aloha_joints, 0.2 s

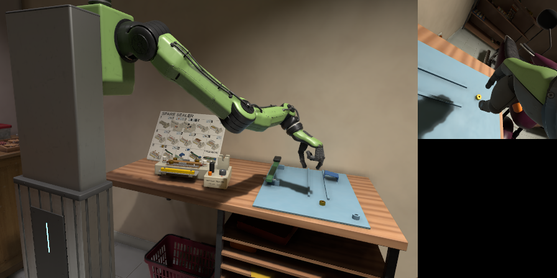R joints 21 46 65 -89 80, 432 -641 959, -7 -8 -99, -16 -98 9, 18, tips 15 24 124, 15 71 125, 6 43 74, -10 41 66. Torso joints 820. Base. Camera -591 -647 1235, 90 38 -20, 40 -92 4
[0.364, 0.802, 1.133, -1.547, 1.393, 0.19, 0.015, 0.024, 0.124, 0.015, 0.071, 0.125, 0.006, 0.043, 0.074, -0.010, 0.041, 0.066, 0.820, 0.000, 0.000, 0.000]

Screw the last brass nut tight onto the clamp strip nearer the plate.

[0.363, 0.803, 1.137, -1.550, 1.394, 0.19, 0.015, 0.024, 0.124, 0.015, 0.071, 0.125, 0.006, 0.043, 0.074, -0.010, 0.041, 0.065, 0.820, 0.020, -0.001, -0.064]
